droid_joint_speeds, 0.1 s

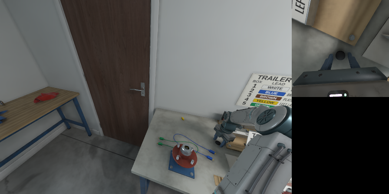R joints 52 41 24 95 -20 48 54, 507 -312 19, 0 1 -100, -96 -28 -1, 48. Torso joints 455. Base. Camera 13 157 669, 85 7 -53, 8 -100 0

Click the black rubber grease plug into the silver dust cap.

[0.00, 0.01, 0.00, -0.01, 0.00, 0.00, -0.01, 1.00, 0.000, 0.000, 0.000, 0.00]
